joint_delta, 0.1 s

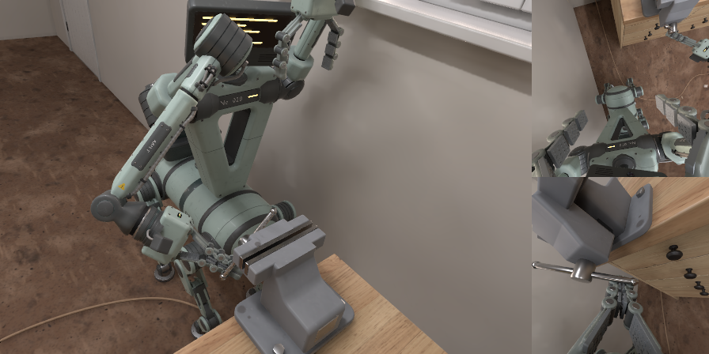R joints 135 -4 129 117 100 95 101, 545 -304 900, 64 62 -44, 0 -58 -81, 0. L joints 157 2 -115 64 -22 106 -123, 403 -57 1185, 0 0 -100, 0 -100 0, 116. Torso joints 238. Camera 887 -579 1445, -58 55 -60, 62 78 11

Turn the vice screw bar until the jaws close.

R519521460454466515544501 L500499500499500501500500
